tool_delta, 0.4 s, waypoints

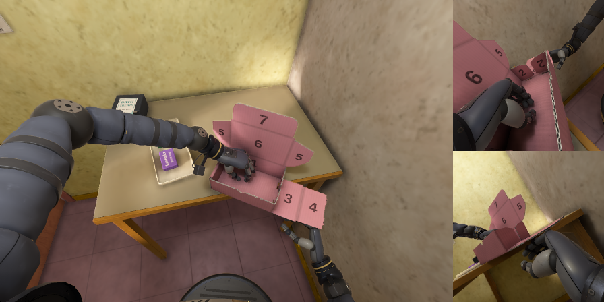R 197 676 223, -84 9 53, 44 -46 77, 9, tips 15 35 124, 21 58 125, 4 59 125, -12 59 122, -27 61 110. L 53 624 362, 22 97 -10, -97 23 6, 11, tips 15 -35 123, 21 -61 125, 4 -60 125, -13 -62 122, -28 -63 109. Base. Head 3 52. Camera 1443, 0 79 61, 100 0 0

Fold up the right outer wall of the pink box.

R538539500507499490506t500496500i500505500m500504500r500504500l500504500 L500508512500500500527t496527503i500500500r500501500l500500500 B500500500
